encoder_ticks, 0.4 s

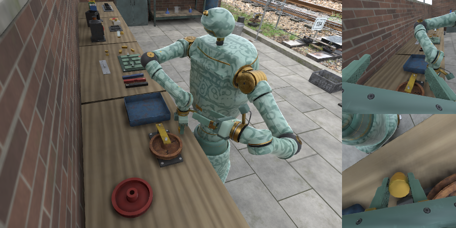R joints 99 -4 -113 104 -117 80 -65, 321 65 34, -1 0 -100, 48 87 -1, 35. L joints 16 61 21 106 -65 91 -104, 419 323 362, 24 -97 -7, -90 -20 -40, 110. Torso joints 305. Base. Camera 855 754 842, -43 -65 -63, -85 53 4
3177,2004,761,3235,714,2955,1311,35,2233,2747,2286,3254,1308,3080,861,110,305,0,0,2048

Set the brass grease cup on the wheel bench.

3158,1998,746,3220,702,2941,1320,0,2234,2747,2285,3253,1308,3081,860,110,305,0,0,2048
